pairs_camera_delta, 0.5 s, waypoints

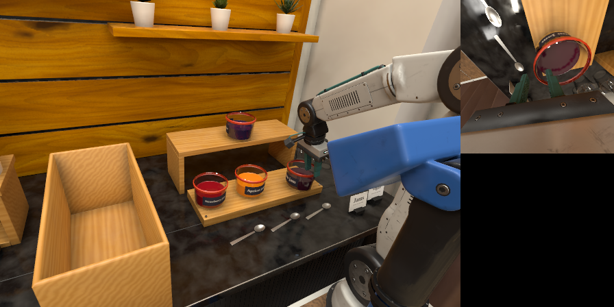R 283 56 904, 14 82 56, -42 -46 78, 35. Camera 586, 7 -87 -48

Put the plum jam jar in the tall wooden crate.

position x=-3 y=+22 z=+12 rotation rx=+0.1 ry=-0.1 rz=+0.0 grip=-35
